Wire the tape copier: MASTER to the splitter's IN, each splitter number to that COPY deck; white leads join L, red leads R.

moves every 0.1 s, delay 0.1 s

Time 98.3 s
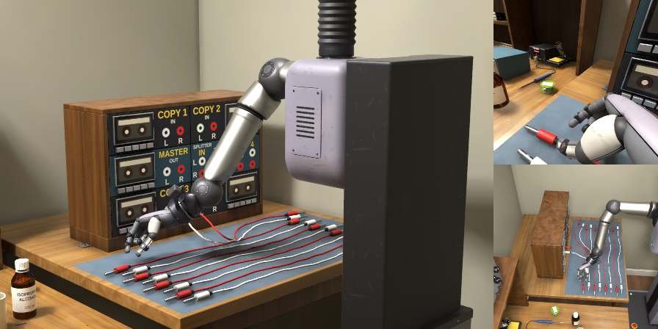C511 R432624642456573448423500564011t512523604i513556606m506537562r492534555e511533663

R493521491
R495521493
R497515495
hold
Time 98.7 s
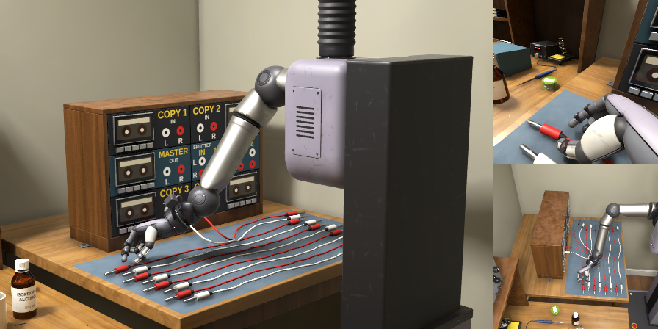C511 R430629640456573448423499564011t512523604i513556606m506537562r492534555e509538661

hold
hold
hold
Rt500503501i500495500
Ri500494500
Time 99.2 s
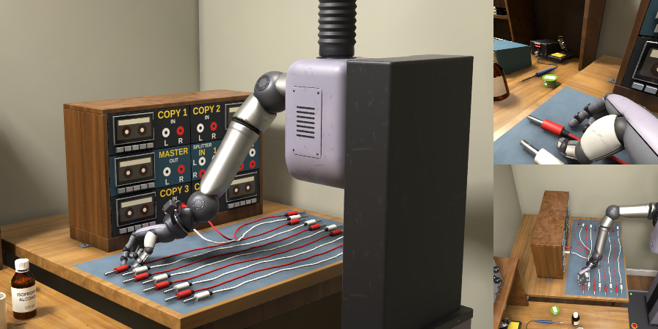C511 R430631640456573448423499564011t513523604i513556606m506537562r492534555e509540661

Rt499504500i500494500
Rt499506500i501494500
Rt499506500i501494500
Rt499506500i501493500
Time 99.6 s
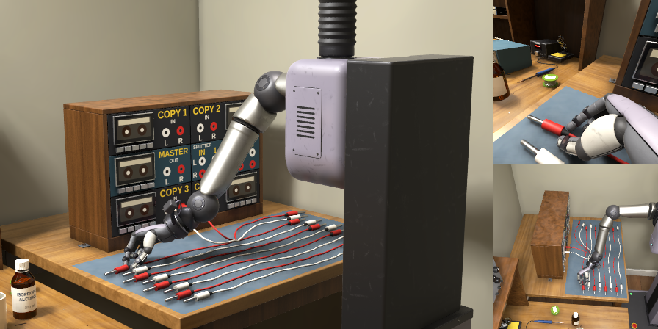C511 R430631640456573448423499564004t514527605i513549606m506537562r492534555e508540661

Rt499507499i501494499
Rt499506498i501494498
Rt500514495i502488495m500500498r500500499
Rt500522492i503481492m500500497r500500497
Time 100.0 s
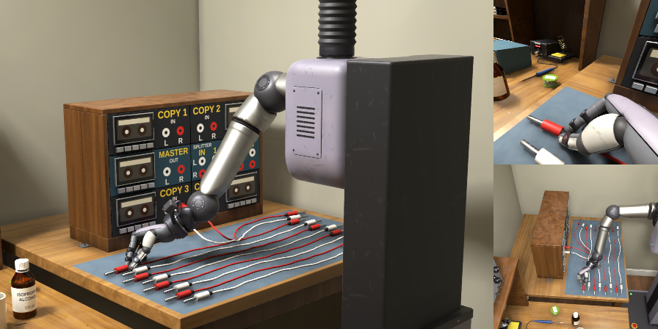C511 R430631640456573448423499564000t514529606i514545606m506537562r492534555e508540661

R500498499t501524491i504480491
R500493499m500500497r500500498
R500488499r500500498
R500485499t501519494i503486494m500500497r500500498
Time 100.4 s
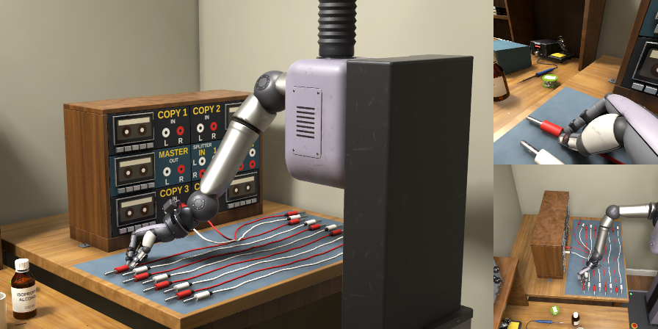C511 R430631640456573448423499564000t513529606i514542605m506537559r492534552e508540661

R500486500t500511497i501493497r500500498
Rt502511497i501493497m500500497r500500498
Rt503512496i502491496r500501498
R500498499t503513495
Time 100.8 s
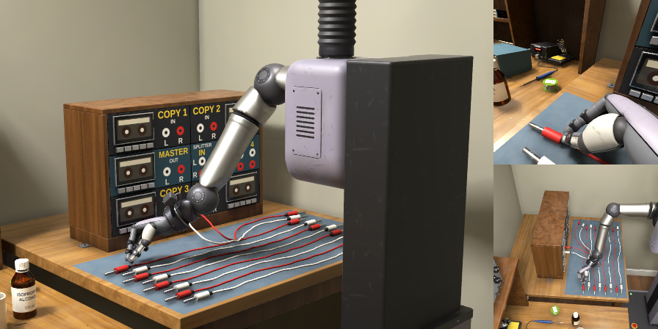C511 R430627640456573448423499564000t510533605i514540605m506537556r492534550e509536661

Rt503514495i501490496m500501499
Rt503515495i500489495r500501499
Rt504515495i501487494
Rt504508498i501494498m500500499
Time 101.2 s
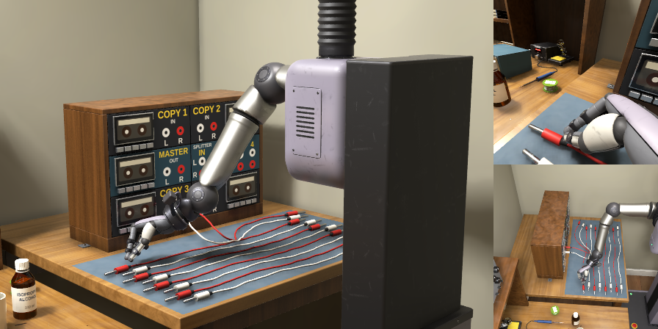C511 R430626640456573448423499564000t509535604i514541605m506538554r492535548e509536661

Rt503504499i500499500m500499501r500500501
Rt503503499m500499503r500499503
Rt503502499i501499500m500499504r500499504
Rt502503499m500500504r500499504
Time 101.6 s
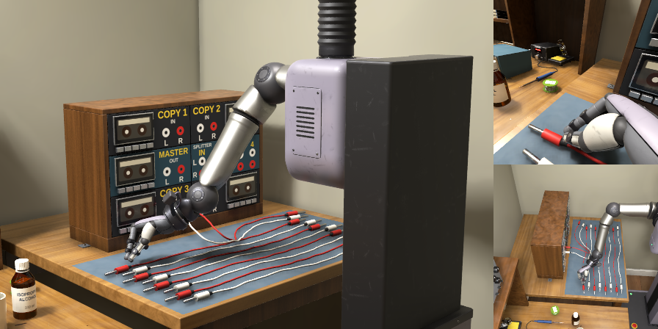C511 R430626640456573448423499564000t510534605i514542605m506537555r492535549e509535661

Rt502504498i501498499
Rt502505498i501497499r500500501
Rt501502499i500499500
Rt501495500i499506501m500500502r500500501
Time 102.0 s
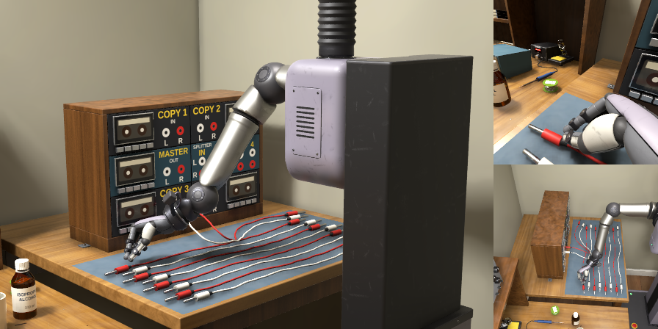C511 R430626640456573448423499564000t511534604i516542605m506537559r492534553e509536661

Rt501488500i498512500m500500503r500500503
Rt501488500i498514500m500500503
Rt501492500
Ri499505499
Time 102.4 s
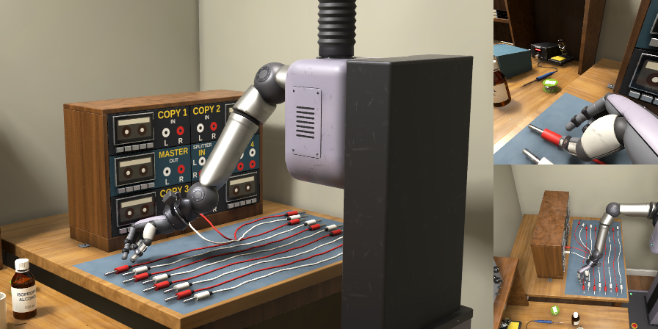C511 R430626640456573448423499564006t512525604i514552606m506537562r492534555e509536661

Ri499501500
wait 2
R500504496500501499500
R500508494499502499500
R499513493
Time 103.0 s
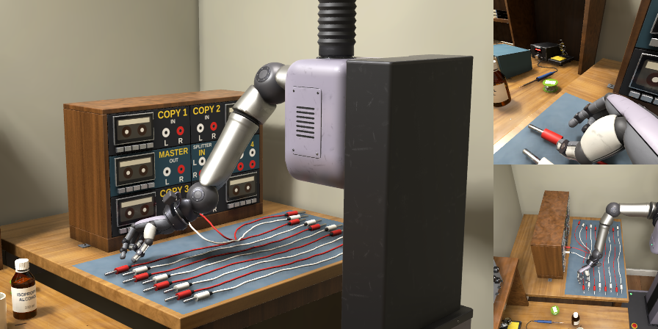C511 R430626640456573448423499564012t512522604i513557606m506537562r492534556e509536661

R499514495t500501501
R499511497
Rt500501500
hold
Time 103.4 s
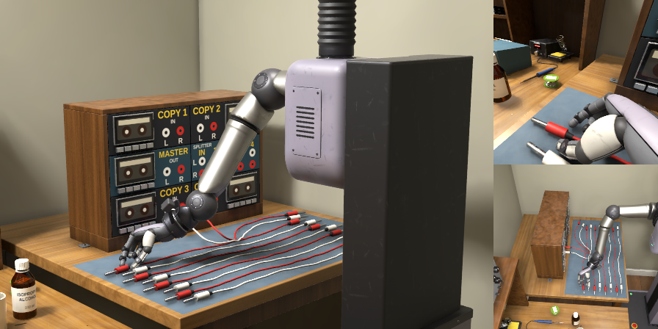C511 R429631638456573448424501565012t512522605i513557606m506537562r492534556e507539659

hold
hold
Rt500504500i500494500
R501500500i500493500
Rt500504500i501492499
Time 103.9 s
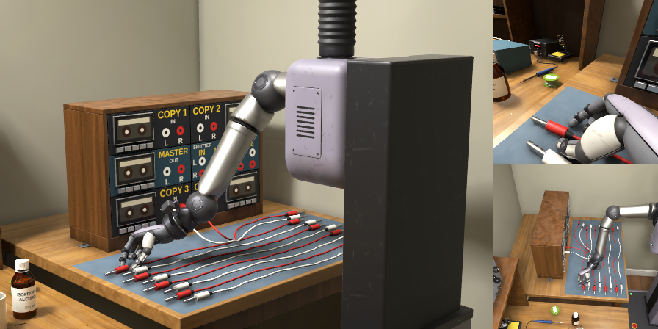C511 R429631638456573448424500566010t513524604i513556606m506537562r492534556e507540659

Rt500504500i501492499
Rt500504500i501493500
R500499499t500504499i501496499
R500495499t500511496i502490495m500500498r500500498
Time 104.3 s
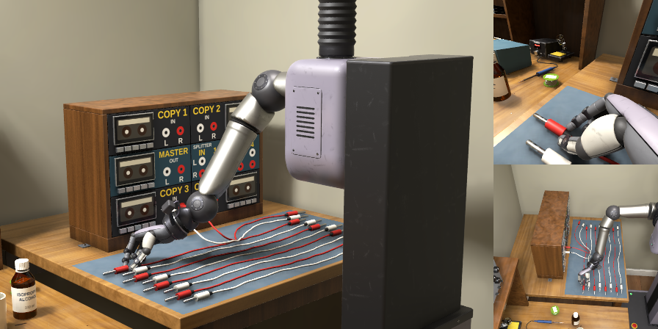C511 R430631638456573448424501565003t513527605i513548606m506537562r492534556e507539659

R500490499t501514494i503485492m500500497
R500485499t500507497i501493495r500500497
R500485499t501507498i500493497m500500497
R500489499r500500498
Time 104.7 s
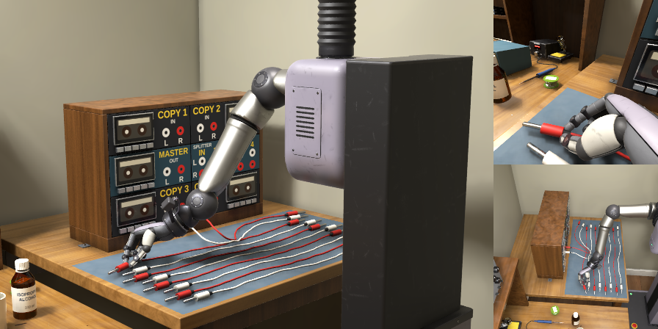C511 R430629638456573448424501565000t512530603i516545604m506537560r492534553e507537660

R500493500m500500497r500500498
Rr500500498
hold
R500499499m500500498r500500498
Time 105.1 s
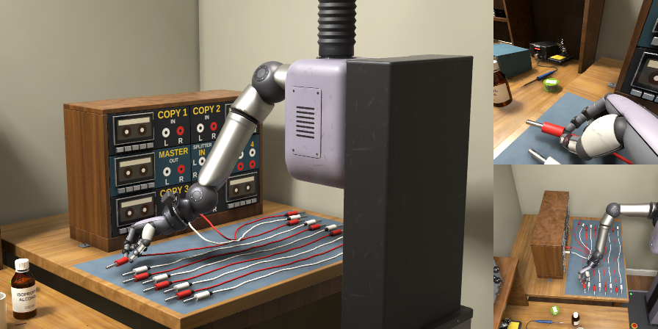C511 R430626639456573448424501565000t512530604i514545605m506537556r492534551e507535660

hold
R501493500
R504482503m500501498r500501498e502482501
R509469508501507501500
R517459514503518501500
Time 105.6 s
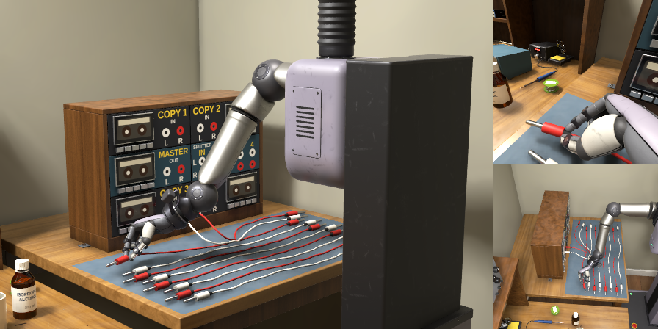C511 R430625639456573448424501565000t512530604i514545605m506537554r492534548e508533660

R523458518504529501500
R526463521506536500500t501508498i501492497r499501500
R529471523507540500500t501510497i501490496
R532477526507542499500t502512496i502488495
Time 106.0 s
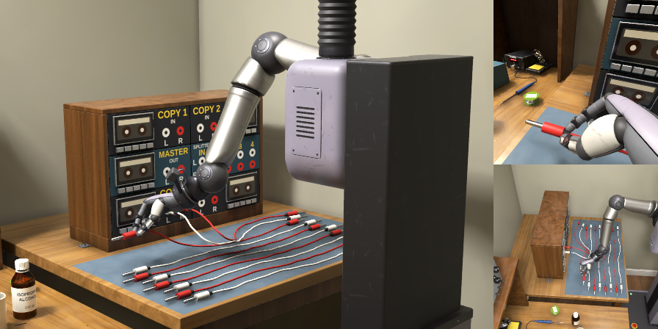C511 R435612644444574463442498582000t512530604i514545605m506538553r492535547e507517655

R538482530507543499500t502514495i502487494
R543486536506543499500t503515495i503485494
R549490543506542500500t503517494i503484493
R555494549506541500500
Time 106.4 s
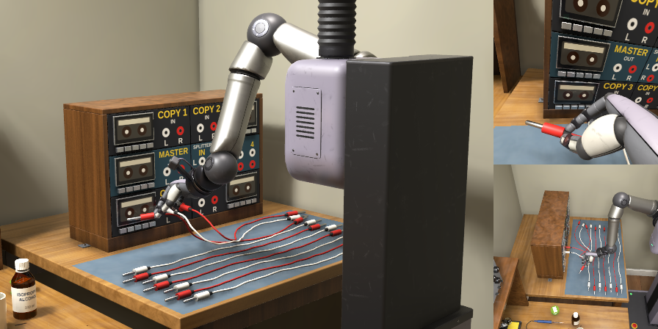C511 R446605655435576496485491598000t512530604i514545605m506538553r491536547e505509649

R559499555506540500500i503483492
R562503558506538500500
R563506559505536500500
R563506560505534500500
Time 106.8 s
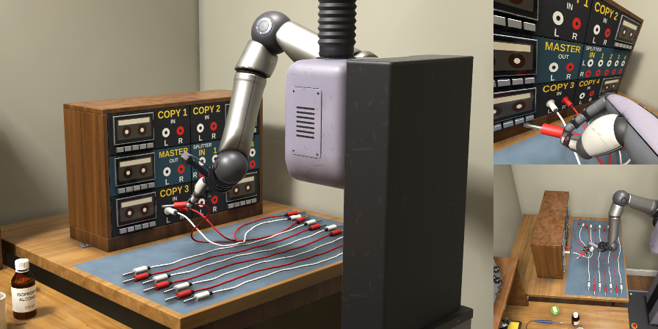C511 R464604672440575529528485595000t512531604i515545605m506538553r491536547e508509652

R560508560505532500500
R555510560505530500500t502512496i501488495r500500499
R540513557504525500500t502507498i500493497
R519517551502518500500
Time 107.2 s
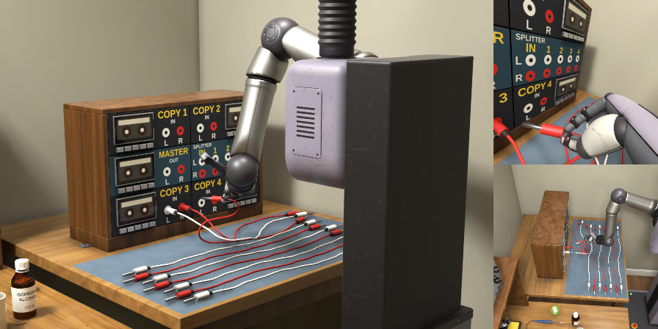C511 R483607692455572552559481578000t512531604i515545605m506538553r491536547e513512659

R500519542
R488519533
R487515523t501510497i501490497
R491508513t502512496i502488496
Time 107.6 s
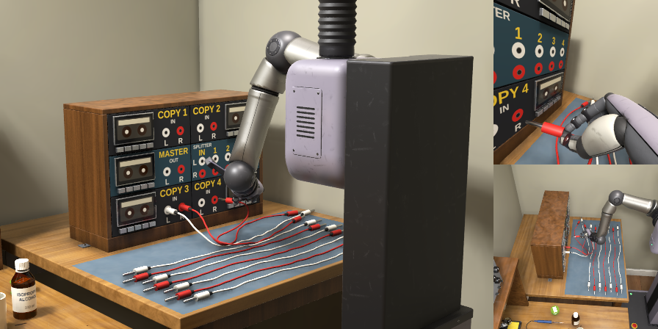C511 R487613708463572559571480568000t512530604i514545605m506538553r491536546e515520664

R496503505501500500500t502510497i502490496
Rt501508498i501491497
hold
hold
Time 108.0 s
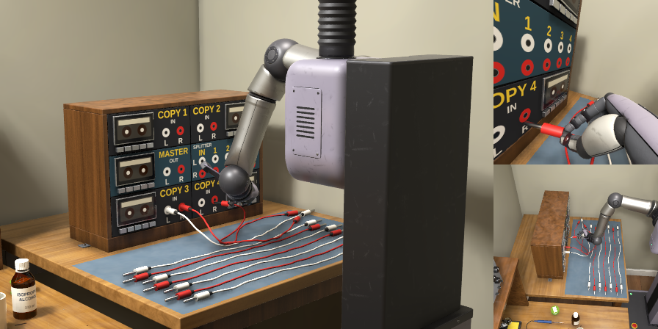C511 R485615711464571560571479567000t512530604i514545605m506538553r491536546e514523664

R499500499502505501500
R498500500504509503500
R495500503504510503500
R492499507503507503500
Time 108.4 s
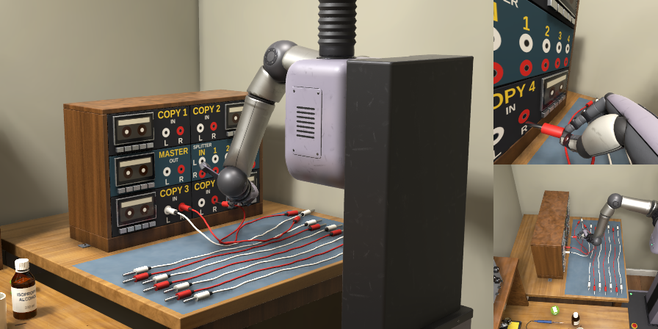C511 R485615712465570563574479564000t512530605i514545606m506538553r491536546e513524664

R490499510502504502500
R490499511
R488499511t503510497i502489496
R485500513t504507498i502491497r500500501
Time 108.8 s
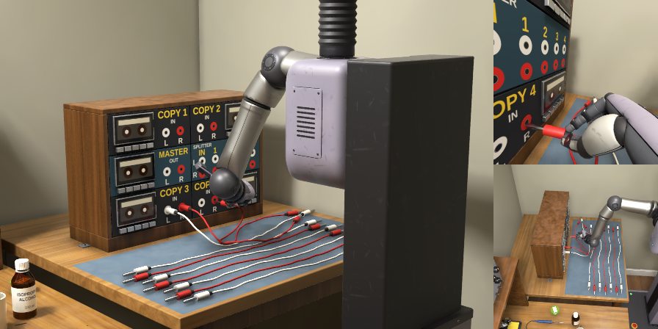C511 R484615714468567567578479558000t509531604i514546606m506538553r491536546e512527664

R482501515m500499502r500500502
R480501516r501499503
R480501515i502487496m500499503
Rt503504499r500499502
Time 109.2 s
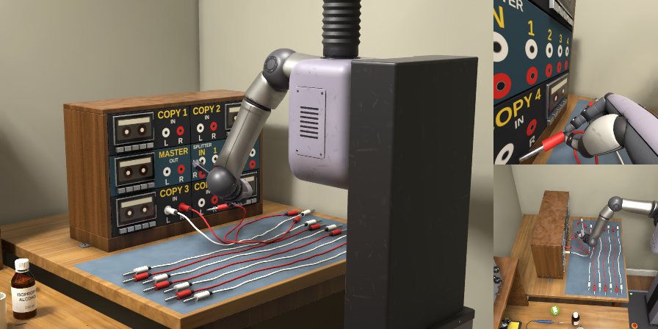C511 R480614717468567567579479558000t510535603i515543605m506537554r491536548e512529663

Rt503505498i501493497
Rt503507498i502492497
Rt503508497i502491496
Rt503509497i501490496m500500499r500500499
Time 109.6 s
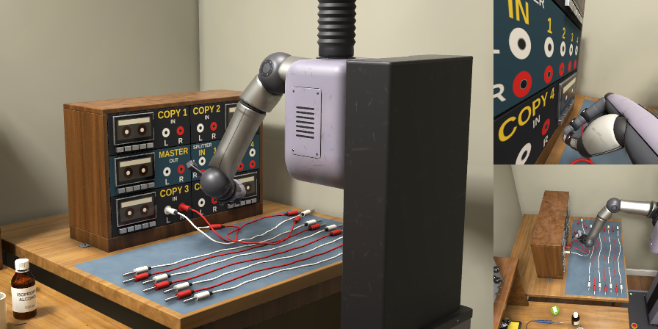C511 R478615719468567567578479559000t511534603i515541605m506537556r491535550e511530663

R501496496t503507498i500492496m500501500
R505489488t502499500i499501499m500500502r500500502
R510480481499497500500t502490501i498512501m500500505r500499505
R514474475498491500500t502488501i499515501m500499506
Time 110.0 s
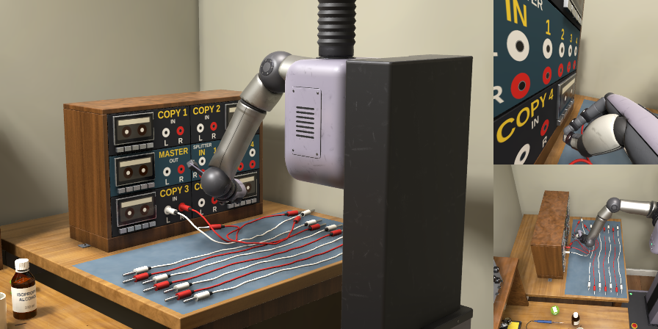C511 R479615718468567567578479559000t510534603i514542604m506537557r491535550e512529663

R515476480497482500500i499512501r500500504
R513486490495473500500
R509497501493467500500i499502500
R506504509492463500500
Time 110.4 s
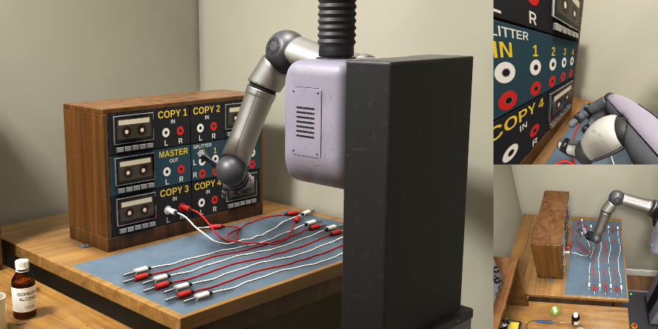C511 R482608712458569559568481571010t512523604i513556605m506536562r491534555e516517664

R504508512492462500500
R503509513492461500500
R502509514492461500500
R501510514492461500500
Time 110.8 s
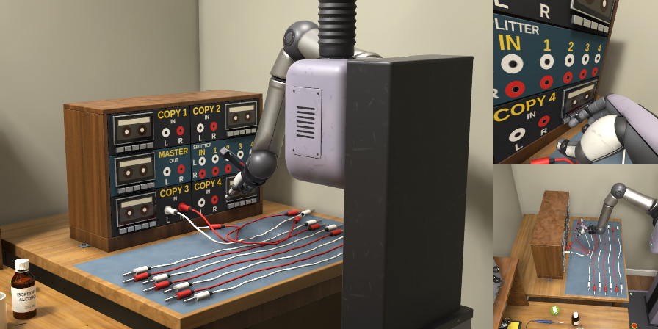C511 R483610715439572532534489593011t512522604i512556605m506536563r491534556e526513669

R500515513492462500500
R497523512493463500500
R496529510495471500500
R496531507498482499500
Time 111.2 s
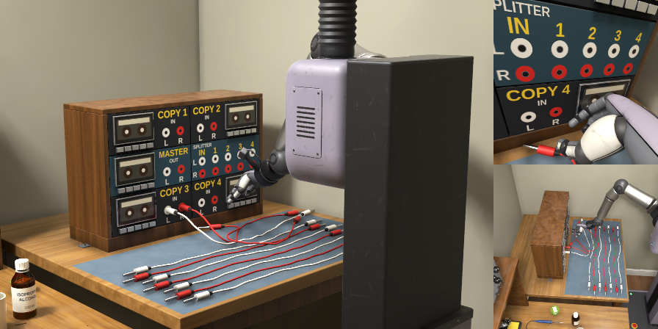C511 R482614718432573497493498600011t512522604i512556605m506536563r491534556e542519677

R496525503
R496515500
hold
hold
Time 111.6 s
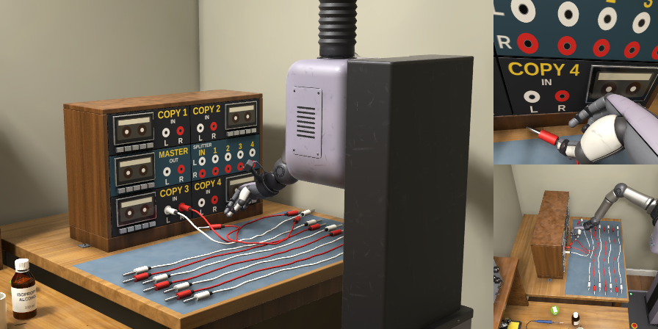C511 R481623719434574485477500597011t512522604i512556605m506536563r491534556e547529680

hold
hold
hold
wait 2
R499498499
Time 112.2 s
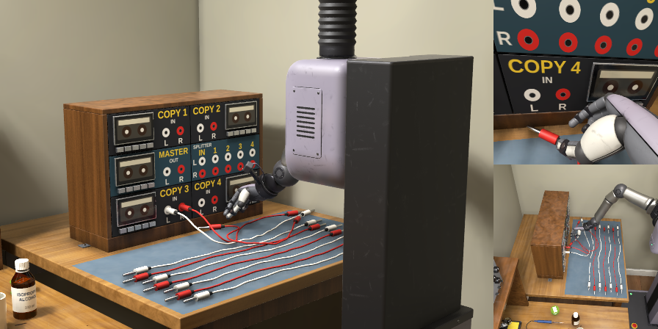C511 R481624719434573485477500597011t512522604i512556605m506536563r491534556e547530680

hold
hold
R495507498
R491515497500499501500
R489521497
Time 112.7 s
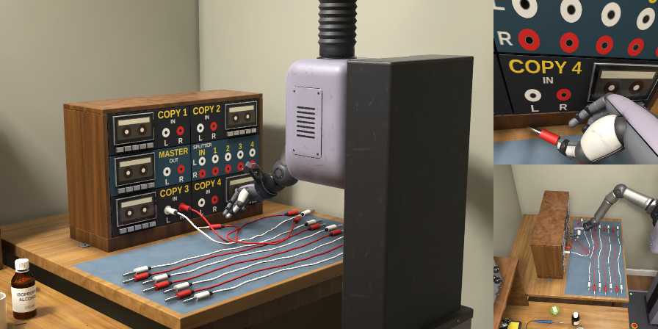C511 R480625719434573485477500597011t512522604i512556605m506536563r491534556e547530680

R491521497
R495514498
hold
hold
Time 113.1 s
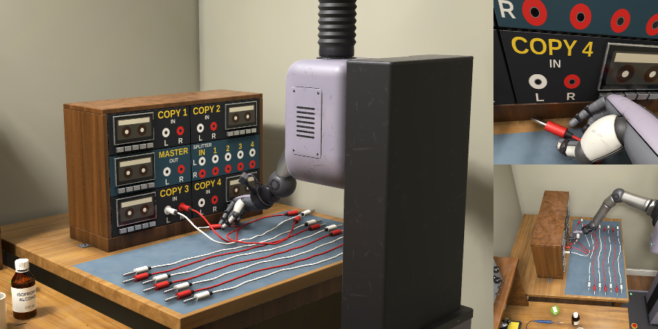C511 R477631719433573484477500597011t512522604i512556605m506536563r491534556e544537679

hold
hold
Rt500505500i500495500
hold
Ri500495500
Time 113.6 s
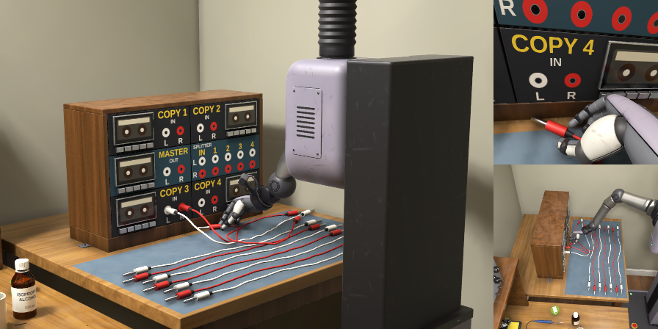C511 R477631719433573484477500597008t513525604i513554606m506536563r491534556e543537679

Rt500503500i501495500
Rt500503500i501495500
Rt500503500i501494500
Ri500496499
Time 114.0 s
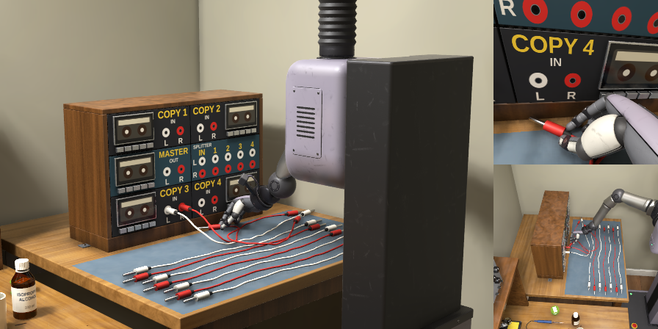C511 R477631719433573484477500597001t513528604i514549606m506536563r491534556e543537679

Rt500507498i501492497m500500498r500500498
Rt501508498i502492497m500500497
Rt501509497r500500497
R500497499i501492497m500500497
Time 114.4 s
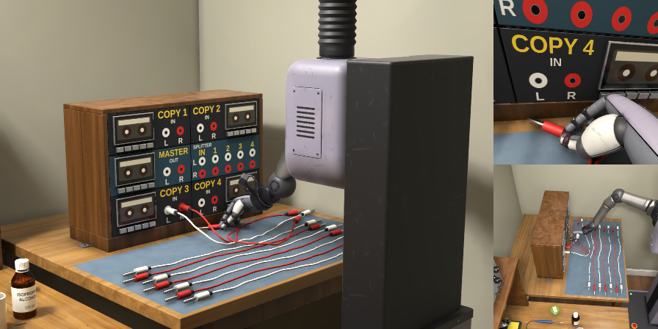C511 R477631719433573484477500597000t513530604i514546605m506536560r491534554e543537679

R500492499i501491497m500500497r500500498
R500487499r500500498
R500485499m500500497r500500498
R500486499t501507498i501492497r500500498
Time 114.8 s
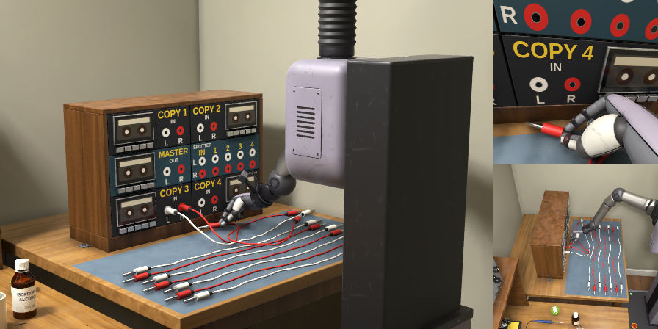C511 R477629719433573484477500597000t513530604i515545605m506536557r491534551e544536679

hold
Rm500500498r500501498
hold
hold
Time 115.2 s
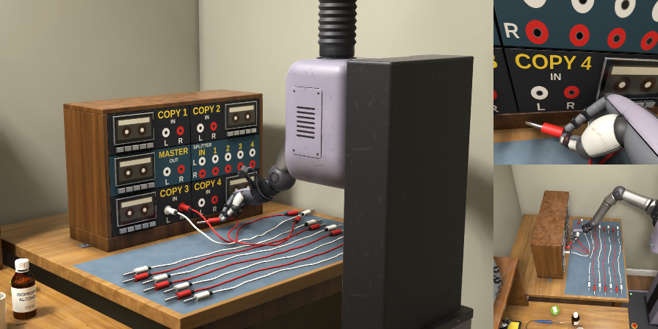C511 R477626719433573484477500597000t513530604i515545605m506536554r491535549e545533680

R501488497t501508498m500501499r500501498
R504478495499502500500
R513467488498510500500
R523464479496519501500e498449491
R531468472494528501500e491449487
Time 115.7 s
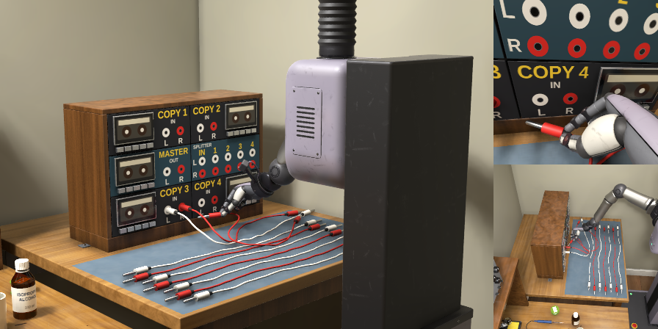C511 R479621718433573485479501598000t513530604i515545605m506537553r491536547e546528679

R535476469493533501500t501510497i501490496
R535483471493537501500t501512496i501488495
R532487474493538501500t502514495i502486494
R525488480493539501500t502515494i503485493
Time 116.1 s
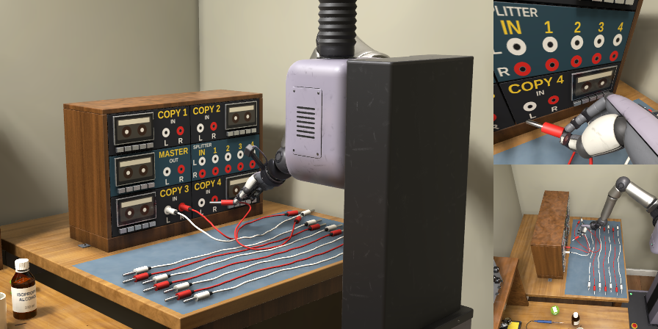C511 R488612709429571502511508599000t512530604i514545605m506537553r491536547e543513675

R518489485492538502500t502517493i503483492
R509491492492538502500t502518493
R500495499493537502500t502514495
R489503508494529501500t503514495
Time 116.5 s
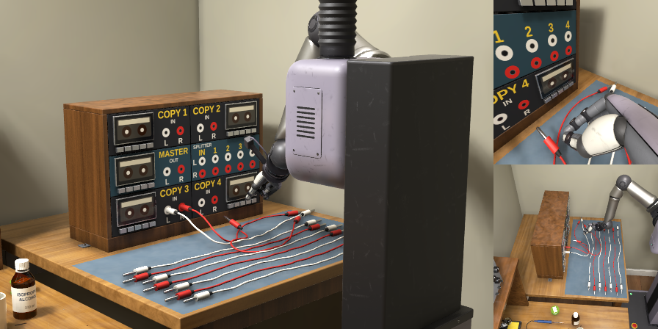C511 R495609705434571525550516585000t511534603i515541604m506537553r491536547e538506671

R480511515496519501500t502501501i499501501m499499509r500498509
R476516517498510500500t502501501
R478515517t501502501
R485510511t501505498i500496498r500500501
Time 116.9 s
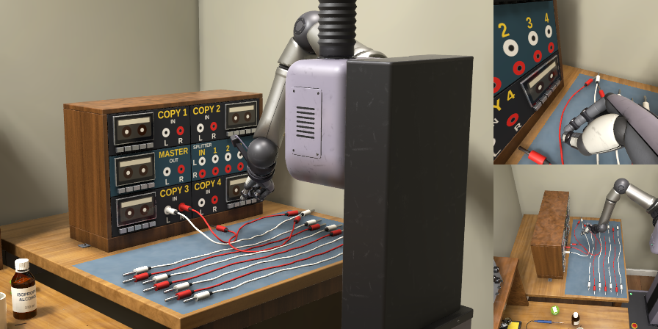C511 R491611709442572538570521568000t512534604i514543605m505536560r491534554e529509669

Rt501505499i500496499m500500498r500500498
R497501501
Rm501500497r500500498
Ri501495498r500500498
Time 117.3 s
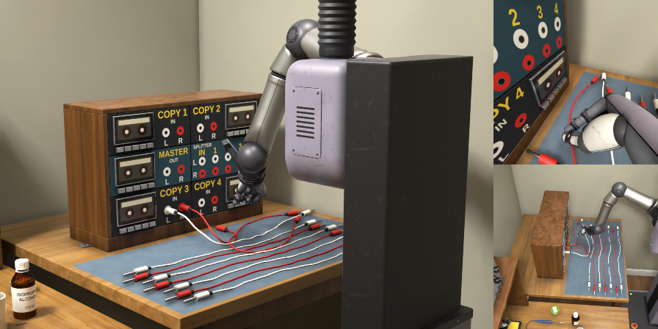C511 R487614713442572539571521567000t512534605i514543606m505536560r491534554e526513669

Rt502505498m500500498
R497506494503500497500t501503499i500498499m500500499
R493517487508499493500t501495500i499506501m500500502r500500501
R489525482511498489500t501488500i499513500m500500504r500500503
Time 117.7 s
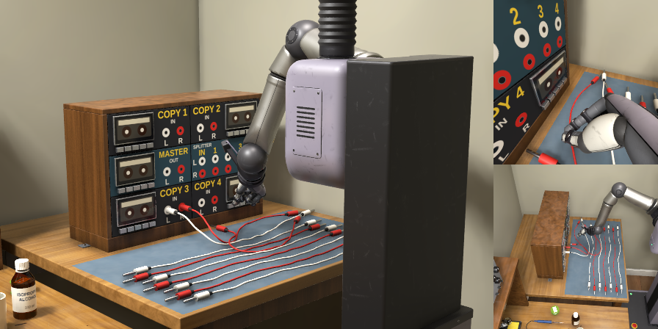C511 R487615712443572540571519567000t512534605i514544605m505536558r491534552e526513669

R486529479513498487500t501487500i499514500r500500503
R489523483510498490500
R494514488506499494500
Rm500500501
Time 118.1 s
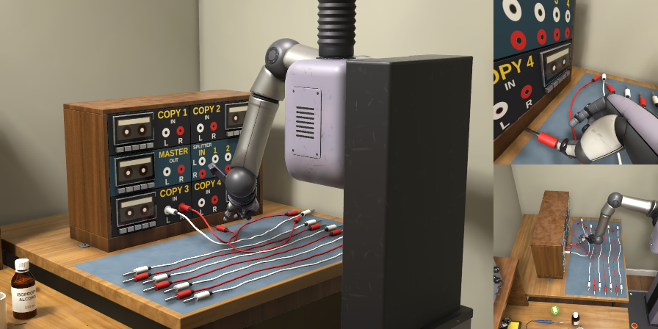C511 R483623707451573548571502570013t513522605i513557605m505536562r491534555e515523665

hold
hold
hold
R495503504
R491507509
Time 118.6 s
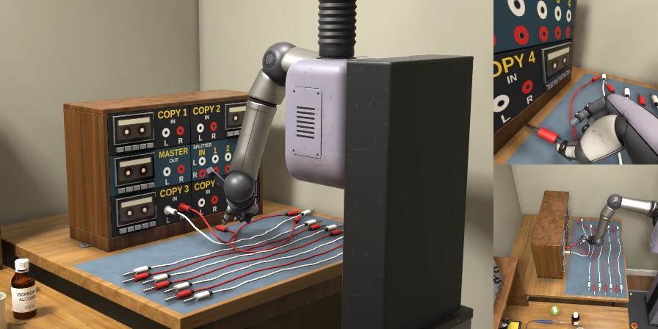C511 R483624706452573548571500570014t513521605i513558605m505536563r491534555e513525664

R489512511501499500500
R489514511
R491515508
R493513506
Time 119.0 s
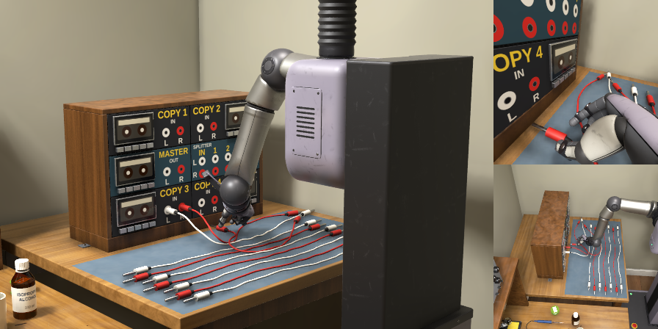C511 R480627709452573548571500571014t513521605i513558605m505536563r491534555e512529664

R496509503500500500500
hold
hold
hold
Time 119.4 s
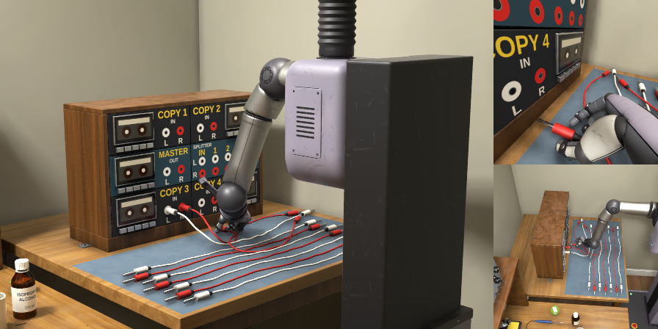C511 R479631711452573549571500571014t513521605i513558605m505536563r491534555e512533664

hold
hold
R500500499
Rt499500500
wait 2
Rt499505500i500495500
hold
Rt499505500i500494500
Rt499505500i500494500
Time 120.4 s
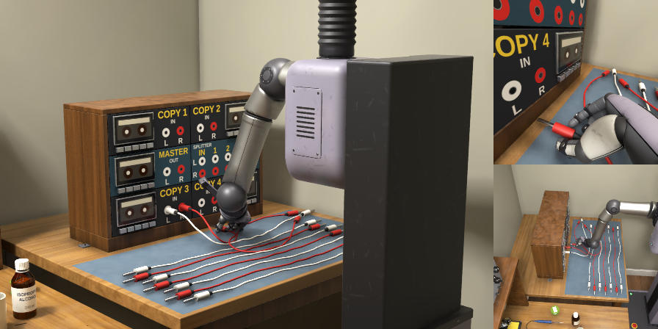C511 R479631711452573548571500571010t513523605i513555606m505536563r491534555e512533664

Rt499505500i500494500
Rt499505500i501494500
R500501499t500504499i501495499
Rt500510496i502489496m500500498r500500499
